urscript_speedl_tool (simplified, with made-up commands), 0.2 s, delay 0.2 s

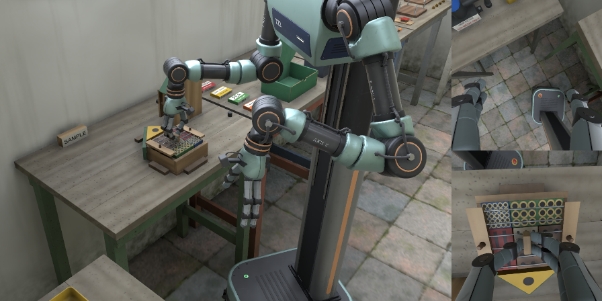R -150 858 1356, -3 100 -6, -63 -7 -77, 6, tips 0 -11 144, 12 12 146, -12 12 146. L 48 722 850, -24 97 -8, -33 0 94, 126, tips 0 75 145, 12 -74 147, -12 -74 147. Base. Camera 1801, 2 56 83, 100 -3 0

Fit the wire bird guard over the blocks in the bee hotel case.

right: speedl(in_tool([0.000, 0.004, -0.034, 0.12, -0.02, 0.00]), a=5)
right: rq_move(227)
right: set_thumb([0.000, -0.016, 0.001])
right: set_index([0.000, 0.016, 0.001])
right: set_middle([0.000, 0.016, 0.001])
left: speedl(in_tool([0.000, 0.000, 0.000, 0.00, 0.00, 0.00]), a=5)
left: rq_move(0)
left: set_thumb([0.000, 0.000, 0.000])
left: set_index([0.000, 0.000, 0.000])
left: set_middle([0.000, 0.000, 0.000])
set_base([0.000, 0.000, 0.00])
